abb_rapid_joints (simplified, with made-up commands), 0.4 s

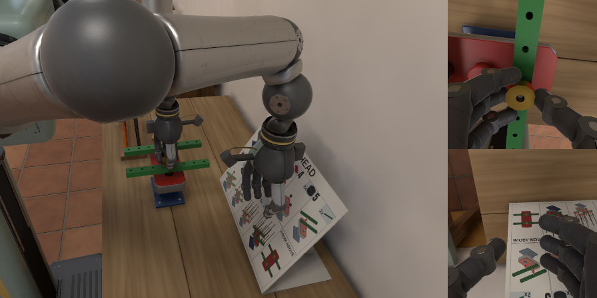R joints 134 52 -134 105 -76 23 46, 505 -357 288, -1 1 -100, 0 100 1, 34, tips 0 -26 145, 23 25 147, 0 26 147, -23 25 147. L joints 119 -3 -121 117 -49 13 -63, 368 -41 169, -1 0 -100, 2 -100 0, 23, tips 0 19 145, 23 -10 145, 0 -21 147, -23 -11 144. Torso joints 741. Base. Camera 259 -762 746, 28 76 -59, 95 -30 8
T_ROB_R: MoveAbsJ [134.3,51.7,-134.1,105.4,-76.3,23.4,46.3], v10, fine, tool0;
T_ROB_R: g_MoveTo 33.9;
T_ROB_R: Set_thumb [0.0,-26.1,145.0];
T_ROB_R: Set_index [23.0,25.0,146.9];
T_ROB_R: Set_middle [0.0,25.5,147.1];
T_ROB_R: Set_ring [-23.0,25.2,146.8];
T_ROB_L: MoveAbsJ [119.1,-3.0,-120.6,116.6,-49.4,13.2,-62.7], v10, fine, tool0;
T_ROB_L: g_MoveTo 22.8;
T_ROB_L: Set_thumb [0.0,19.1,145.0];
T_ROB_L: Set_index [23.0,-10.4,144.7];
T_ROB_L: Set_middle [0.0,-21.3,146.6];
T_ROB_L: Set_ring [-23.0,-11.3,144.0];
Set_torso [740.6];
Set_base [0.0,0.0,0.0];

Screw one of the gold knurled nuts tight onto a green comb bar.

T_ROB_R: MoveAbsJ [134.4,51.7,-134.1,105.3,-76.4,23.5,46.2], v10, fine, tool0;
T_ROB_R: g_MoveTo 34.1;
T_ROB_R: Set_thumb [0.0,-26.5,145.1];
T_ROB_R: Set_index [23.0,25.8,146.9];
T_ROB_R: Set_middle [0.0,25.7,147.0];
T_ROB_R: Set_ring [-23.0,24.5,146.7];
T_ROB_L: MoveAbsJ [125.0,-6.7,-125.5,117.3,-41.0,15.4,-111.9], v60, fine, tool0;
T_ROB_L: g_MoveTo 7.7;
T_ROB_L: Set_thumb [0.0,10.3,142.5];
T_ROB_L: Set_index [23.0,-10.3,144.7];
T_ROB_L: Set_middle [0.0,-5.9,140.8];
T_ROB_L: Set_ring [-23.0,-11.6,144.0];
Set_torso [739.4];
Set_base [-0.1,0.0,0.0];
